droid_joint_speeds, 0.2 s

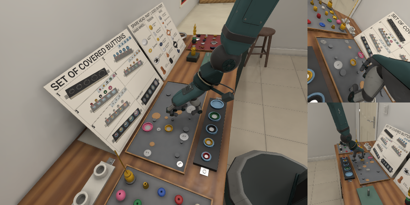R joints -37 48 116 -19 -5, 461 320 44, 0 -7 -100, 75 66 -5, 29, tips 16 17 107, 16 77 108, 7 44 74. Torso joints 725. Camera 253 643 474, 55 -49 -68, -74 -67 -12

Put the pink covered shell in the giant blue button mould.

[-0.09, 0.30, -0.75, 0.32, -0.03, 0.70, 0.000, 0.000, 0.000, 0.000, 0.000, 0.000, 0.000, 0.000, 0.000, 0.000]
